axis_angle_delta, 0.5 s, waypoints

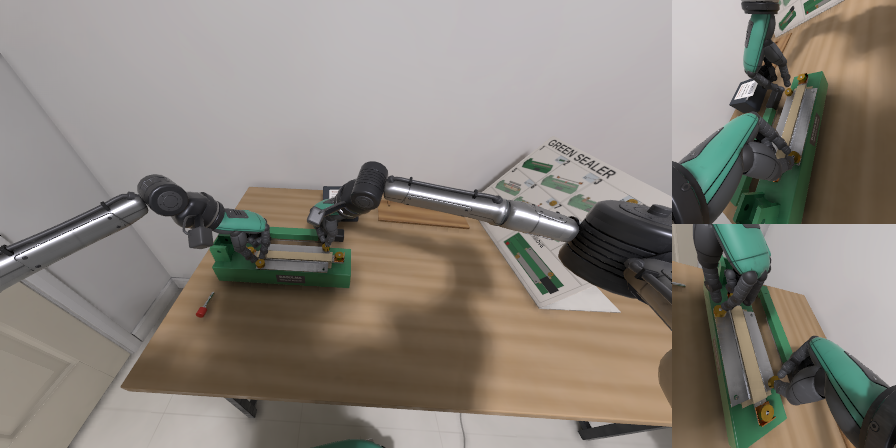R 538 -67 99, -1 -1 -100, 85 52 -1, 0, tips 15 38 124, 16 56 126, 7 43 75, -10 40 66, -21 39 60. L 510 93 99, -1 1 -100, -49 87 1, 0, tips 15 -37 124, 16 -56 126, 6 -44 75, -10 -40 66, -21 -39 59. Base. Head -10 33. Camera 148 -16 490, 74 -15 -65, -17 -98 2

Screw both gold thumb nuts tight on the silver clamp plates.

right position: 0.2 -0.1 -0.6; rotation: 0.01 -0.01 1.00 53.5; thumb: 0.0 0.0 0.0; index: -0.1 0.0 0.0; ring: 0.0 0.0 0.0; little: -0.1 0.0 0.0
left position: 0.1 -0.1 -0.7; rotation: 0.00 -0.01 1.00 53.7; thumb: -0.1 0.0 0.1; index: 0.0 0.0 0.0; middle: 0.0 0.0 0.0; ring: 0.0 0.0 0.1; little: 0.0 0.0 0.0
base: 0.0 0.0 0.0
